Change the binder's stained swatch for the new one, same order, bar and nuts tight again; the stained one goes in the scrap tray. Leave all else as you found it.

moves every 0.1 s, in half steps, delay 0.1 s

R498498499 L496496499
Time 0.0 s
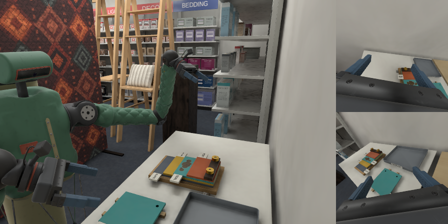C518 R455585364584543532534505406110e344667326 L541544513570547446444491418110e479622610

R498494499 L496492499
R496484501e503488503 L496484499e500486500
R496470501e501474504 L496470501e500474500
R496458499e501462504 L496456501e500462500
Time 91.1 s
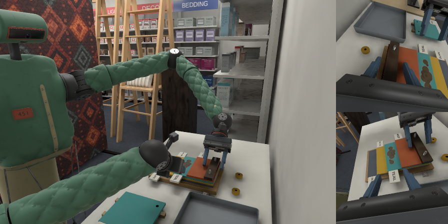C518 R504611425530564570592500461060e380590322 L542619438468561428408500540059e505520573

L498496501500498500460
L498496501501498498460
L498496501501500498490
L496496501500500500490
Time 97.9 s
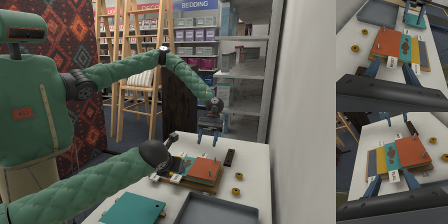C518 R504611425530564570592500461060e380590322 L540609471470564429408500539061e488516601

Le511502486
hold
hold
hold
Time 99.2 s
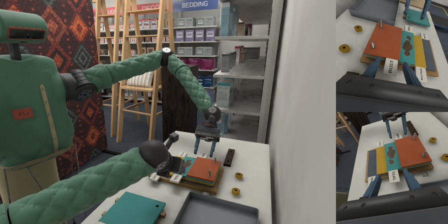C518 R505611425530564570592500461060e380590322 L537621465469563429408500539061e493519595

hold
L496498501
hold
L496496501499500498460
L496496501500500500460
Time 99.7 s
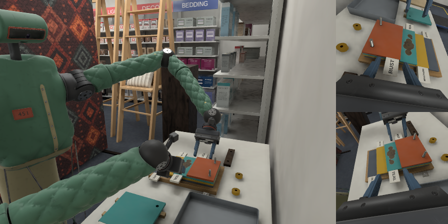C518 R505611425530564570592500461060e380590322 L536622465469563429408500539061e493520594

L498496501500500500460
L498494501500500500460
L496494501500500500490
L496494501500500500490
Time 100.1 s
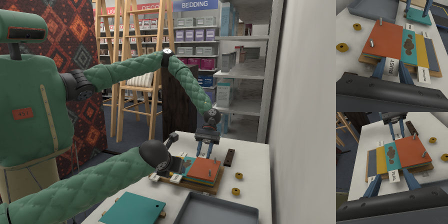C518 R505611425530564570592500461060e380590322 L536622465469563429408500539035e493520594

L496496501499500498490
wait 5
L498494501
L498492501
L498482501
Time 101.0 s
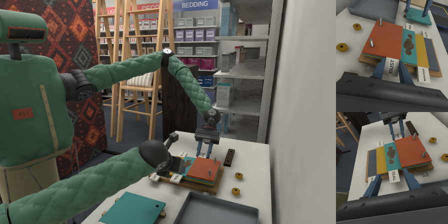C518 R505611425530564570592500461060e380590322 L537622465470563429408500539035e493520595

L496470501500500500500
L496456501e502482491
L496450501
L496454499
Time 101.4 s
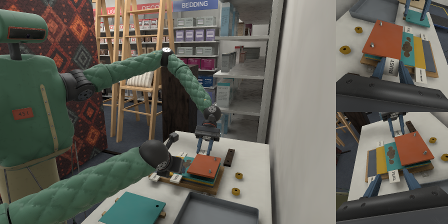C518 R505611425530564570592500461060e380590322 L537616465470563429408500539035e491516596

L496466501
L496480501
hold
hold
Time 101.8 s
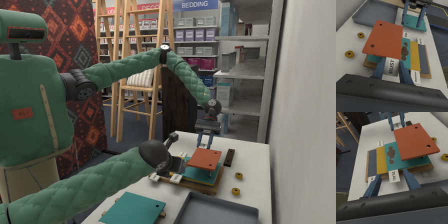C518 R505611425530564570592500461060e380590322 L537611465470563429408500539035e490515597

hold
hold
R499502504 L502494512
R502510512 L506494527
R506524521 L515492552
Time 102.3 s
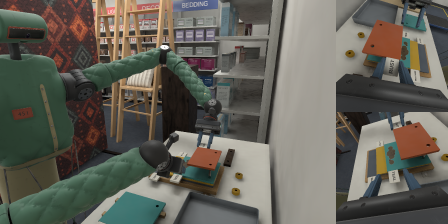C518 R505613427530564571592500461060e380591323 L538611467470563429408500539035e489516599

R508532527 L526490572
R507536525 L534490592e479530535
R503532518 L537488602e475526537
R501526510 L538486606e478526532
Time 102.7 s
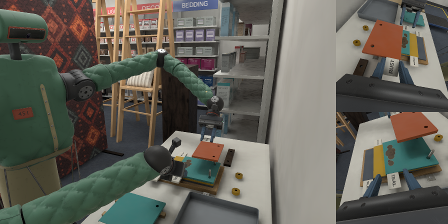C518 R507620431530564570592500461060e383595327 L545610485470563429408500539035e482522609

R499516504499502498460 L533488603e480516525
R498508501500502500460 L531490595
R498500499500500500460 L527490582
R498498499500500500460 L521492563
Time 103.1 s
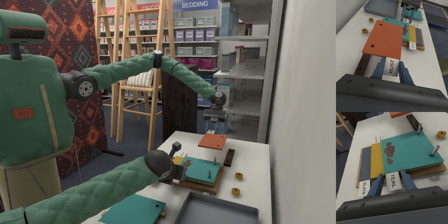C518 R507623432530564570592500460035e383596327 L553608504470563429408500539035e477522615

R498496501500500500490 L512494540
R498496501500500500490 L501494518
R498496501500500500490
hold
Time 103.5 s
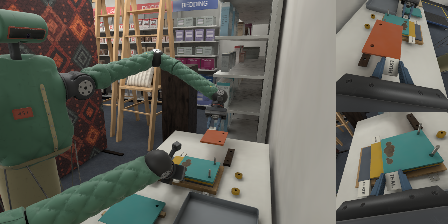C518 R508623432530564570592500460035e383596327 L556608510470563429408500539035e476521615

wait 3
R498496499
R497494497
R497486497
R496478499
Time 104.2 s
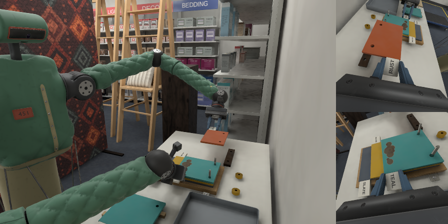C518 R508622432530565570592501460035e383596327 L556608510470563429408500539035e476521615

R496466501
R498458501
R498454501501500498500
R496458501
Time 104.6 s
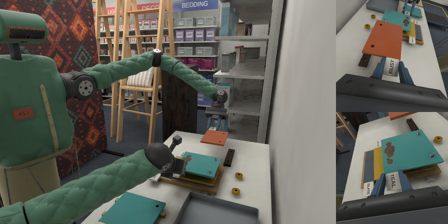C518 R508615432530564570592500460035e384592326 L556608510470563429408500539035e476521615

R496464499
R498472499
R498482501
R498492501
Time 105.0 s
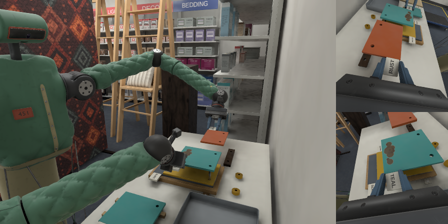C518 R507609432530564570592500460035e384590325 L556608510470563429408500539035e476521615

hold
hold
R498496494499504498500
R503496489499512498500
R508494479502524499500
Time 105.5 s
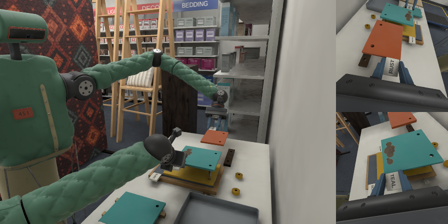C518 R508610431532564569591500458035e384589325 L556608510470563429408500539035e476521615

R512494471502534499500
R516496462500542500500
R518496457499548498500
R518496455499550498500 L496496501
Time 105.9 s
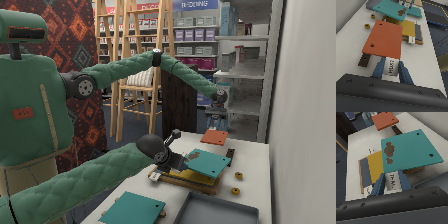C518 R511609424549564558576500435035e379585320 L556608509470563429408500539035e476521615

R517496453499548498500
R517496453500548500500
R515496454502550499500
R515496454501550498500
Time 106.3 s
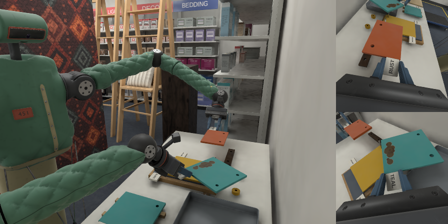C518 R515609414567564537548500412035e377586319 L556608510470563429408500539035e476521615

R515496452499550498500e514522519
R515498454500548500500
R513496454500548500500
R511498453498550501500
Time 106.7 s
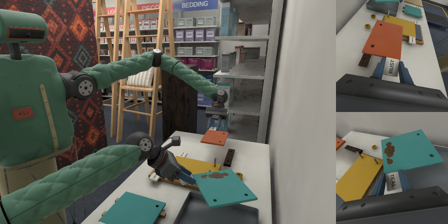C518 R519609404576564511513501401035e378590321 L556608510470563429408500539035e476521615

R511498453498550501500
R511502453500550500500e532514530
R509508453500548500500
R507526460498540501500
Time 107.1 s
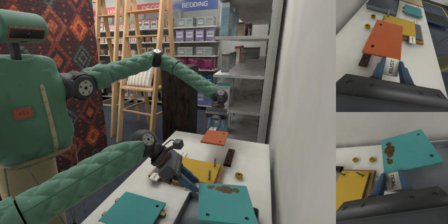C518 R522610393575564482476501403035e383593326 L556608510470563429408500539035e476521615

R503548474498528501500
R500562485
R496566495
R496556499499502498500
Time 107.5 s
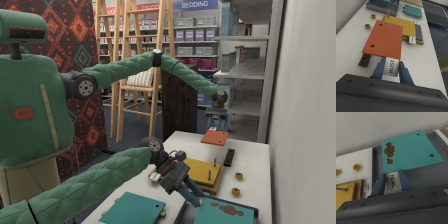C518 R523621388570565470460501408035e383600330 L556608510470563429408500539035e476521615

R496542499
R496526501498500501500
R496514501
R498504501
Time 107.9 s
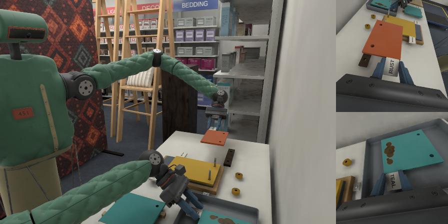C518 R523630388570564469459500409035e382604331 L556608510470563429408500539035e476521615

hold
hold
hold
R496496501500500500516
hold
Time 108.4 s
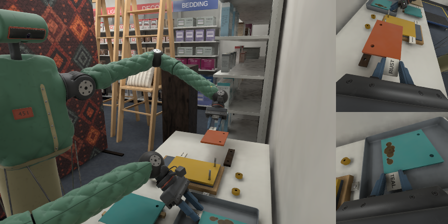C518 R523630388570564469460500409035e382604331 L556608510470563429408500539035e476521615

hold
hold
R496492499
R494480502e509490502
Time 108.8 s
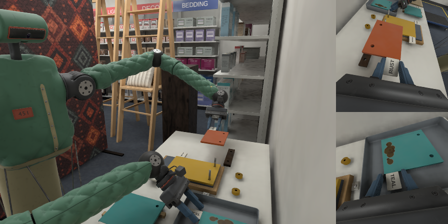C518 R523630389570564469460500409051e382604331 L556608510470563429408500539035e476521615

R487462504500500500505e510480497
R479440506500498500500
R465436502500488500500
R448450495500472500500
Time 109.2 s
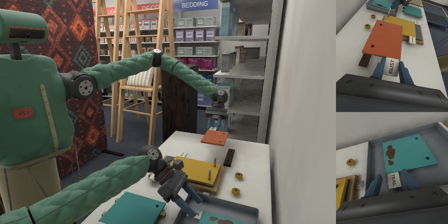C518 R520621390570564470461500408056e381599327 L556608510470563429408500539035e476521615

R436470488500458500500
R431486485502450499500
R431494485502450499503e415472438
R428498484500448500500e413464440
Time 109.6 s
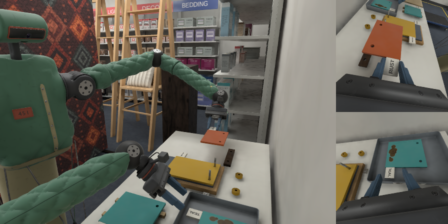C518 R507616388576564493491500400056e362594313 L556608509470563429408500539035e476521615

R429496486500448500500e417456446
R429498486501448502500
R426498484502448501500
R425498485502446499500
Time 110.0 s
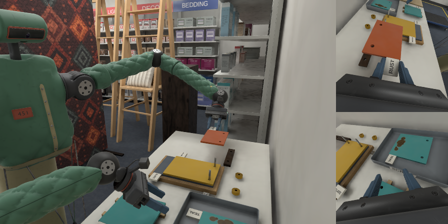C518 R492616385573565520527499404059e344584303 L556608510470563429408500539035e476521615

R423498481502446499500
R426496483501448502500
R426496483500450500500
R422498484500448500500
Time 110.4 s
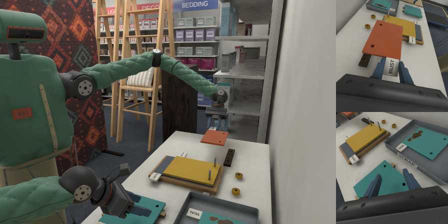C518 R476616382560565546561500421059e329576297 L556608510470563429408500539035e476522615

R418500479502448499500
R416502479502448501500
R416508477502454501500
R423514479500466500500
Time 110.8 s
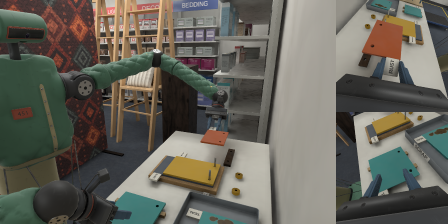C518 R459617378540565565585500448059e318579296 L556608510470563429408500539035e476522615

R435518484500478500500
R455516489500488500500e479506500
R475510493
hold
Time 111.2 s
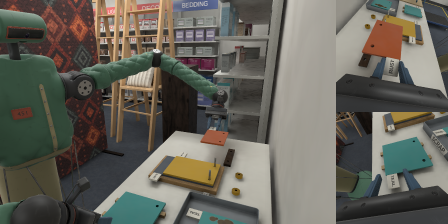C518 R448620375530565570592500460059e311580296 L556608510470563429408500539035e477522615

hold
hold
hold
R498506501
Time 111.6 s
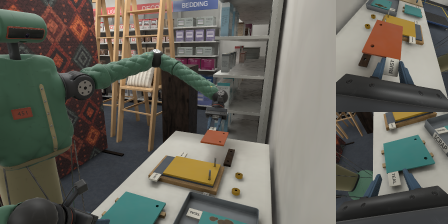C518 R447621375530565570592500460059e311580296 L556608510470563429408500539035e477522615

R499516504
R500530508
R501538510
R500532508
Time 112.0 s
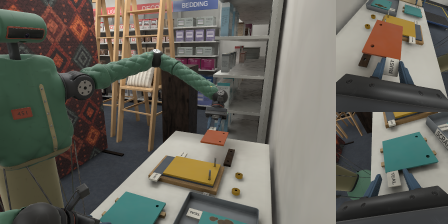C518 R448627376530565570592500461059e312583297 L556608510470563429408500539035e477522615

R502520506
R499510502
hold
hold
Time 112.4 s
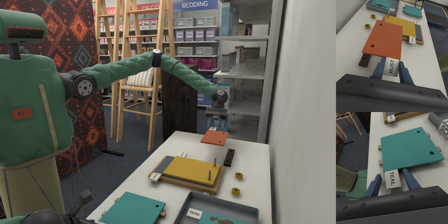C518 R448630377530565570592500460059e312585297 L556608510470563429408500539035e477522615

hold
R498496501500500500460
R498496501500500500460
R498498501500500500460
R498498499500500500460
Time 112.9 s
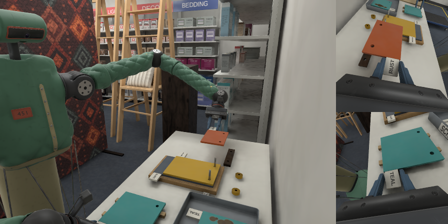C518 R449630377530565570592500460035e312585297 L556608510470563429408500539035e477522615

R498498499500500500490
R498498499500500500490
R498498501500500500490
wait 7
R498500501
hold
hold
R498488501
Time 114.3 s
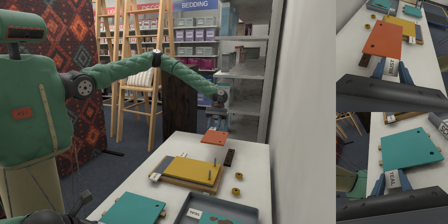C518 R449630377530565570592500461035e312585297 L556608510470563429408500539035e477522615

R498472501
R498446501
R498428499e510470493
R498416501e512464492
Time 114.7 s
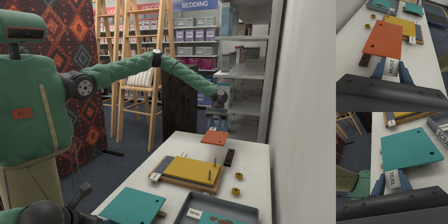C518 R449620377530565570592500460035e313580296 L556608510470563429408500539035e476522615

R505418509e524468495
R530434531
R556456554
R574480572
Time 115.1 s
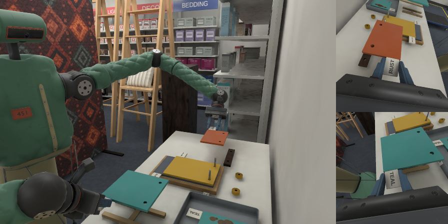C518 R455607383529565570592500461035e322575296 L556608510470564429408500539035e477522616

R579492576
R578498579e613506529
R575498576501502498500
R576496578
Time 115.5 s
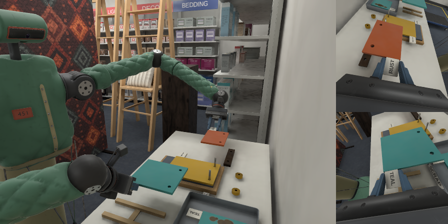C518 R473607399530565570592501460035e344575301 L556608509469563429408500539035e476522615

R578498579
R578498579
R578500579e606502554
R577500577
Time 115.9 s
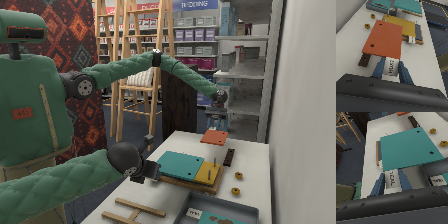C518 R491607416530565570592501460035e367576310 L556608510470563429408500539035e476521615

R574500574
R566504566
R552510553
R528518529
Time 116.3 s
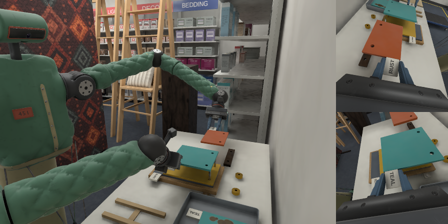C518 R506609430530565570592501460035e384576321 L556608510470563429408500539035e476521615

R509520510
R499512498
hold
hold
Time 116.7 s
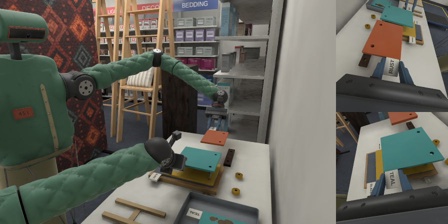C518 R507612431530565570592500460035e385578322 L556608509470563429408500539035e476521615

hold
R498502499
R498506499
R498506499
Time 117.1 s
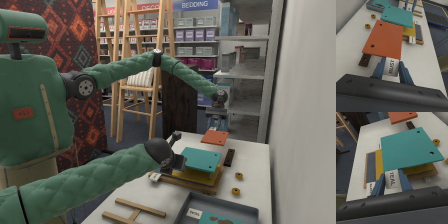C518 R507614431530565570592500460035e385579322 L556608510470563429408500539035e476521615

R496506499
R496506499
R496504499
R498500501
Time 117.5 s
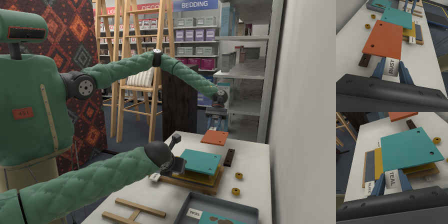C518 R507615431530565570592500460035e384580322 L556608510470563429408500539035e476521615

hold
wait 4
R496494499
hold
hold
